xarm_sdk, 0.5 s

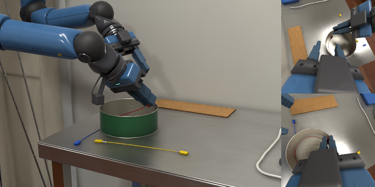R 605 46 86, 36 62 -70, 93 -22 28, 10. L 528 117 142, 68 -26 -69, -44 -89 -11, 49. Camera 1107 -862 389, -48 83 -27, 87 50 -2
right.set_servo_cartesian([605.1, 46.1, 86.3, 157.7, -41.2, 92.0])
right.set_gripper_position(92)
left.set_servo_cartesian([528.4, 116.6, 142.4, -171.2, -45.8, -32.9])
left.set_gripper_position(445)

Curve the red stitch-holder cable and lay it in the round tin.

right.set_servo_cartesian([597.8, 52.4, 35.8, 152.7, -31.8, 101.8])
right.set_gripper_position(4)
left.set_servo_cartesian([468.4, 142.0, 154.7, -180.4, -49.8, -9.9])
left.set_gripper_position(636)
